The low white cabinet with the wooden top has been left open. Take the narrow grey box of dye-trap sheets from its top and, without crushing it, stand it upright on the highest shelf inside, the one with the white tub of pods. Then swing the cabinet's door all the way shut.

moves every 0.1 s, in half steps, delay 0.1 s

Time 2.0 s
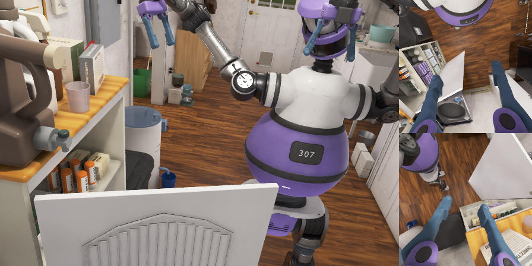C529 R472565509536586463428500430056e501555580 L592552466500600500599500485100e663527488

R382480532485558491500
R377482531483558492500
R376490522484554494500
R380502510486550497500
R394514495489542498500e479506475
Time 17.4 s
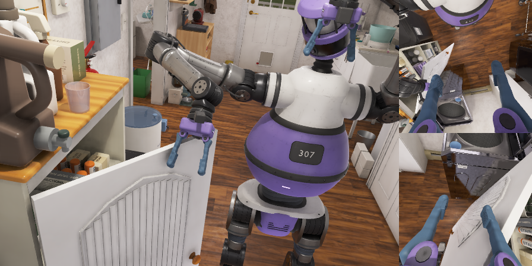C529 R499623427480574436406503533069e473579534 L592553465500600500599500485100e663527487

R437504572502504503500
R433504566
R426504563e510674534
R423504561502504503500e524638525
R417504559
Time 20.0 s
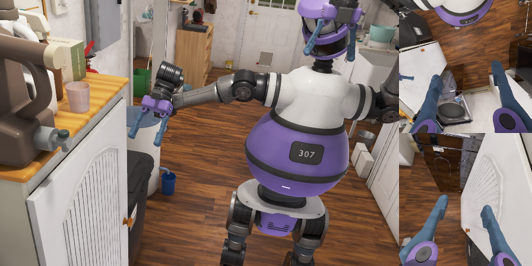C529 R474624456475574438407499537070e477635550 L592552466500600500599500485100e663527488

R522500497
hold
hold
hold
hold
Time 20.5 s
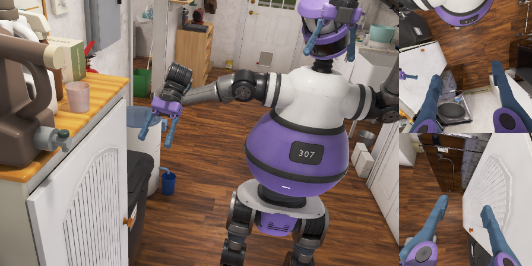C529 R478624456475575438407500537070e477635550 L592552466500600500599500485100e663527487

hold
hold
hold
hold
hold
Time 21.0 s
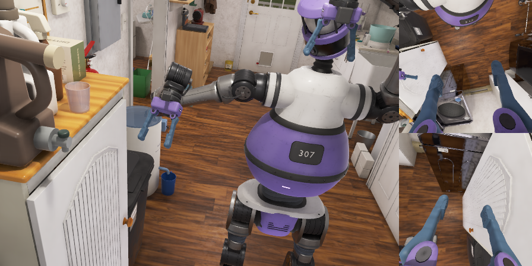C529 R478624456475575438407500537070e477635550 L592552466500600500599500485100e663527487

hold
hold
hold
hold
hold
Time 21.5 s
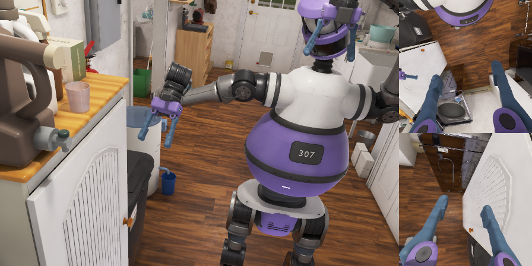C529 R478624456475575438407500537070e477635550 L592552466500600500599500485100e663527487

done
